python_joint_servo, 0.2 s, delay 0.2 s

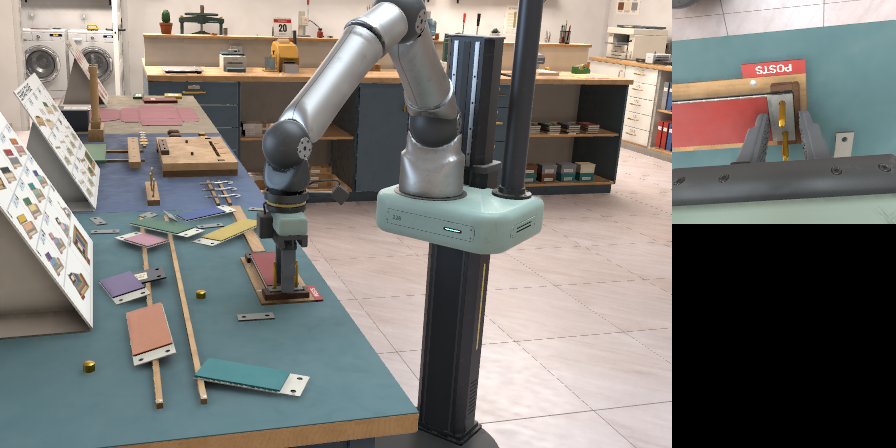R joints -16 48 -13 82 12 52 37, 640 77 31, 0 0 -100, 61 79 0, 31. Torso joints 530. Camera 1545 837 471, -78 -57 -28, -60 80 4
arm.servo_j([-0.275, 0.832, -0.231, 1.436, 0.216, 0.903, 0.645])
arm.gripper.move(0.031)
torso.move(0.530)

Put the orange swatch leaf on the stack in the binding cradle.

arm.servo_j([-0.251, 0.796, -0.231, 1.417, 0.251, 0.933, 0.676])
arm.gripper.move(0.065)
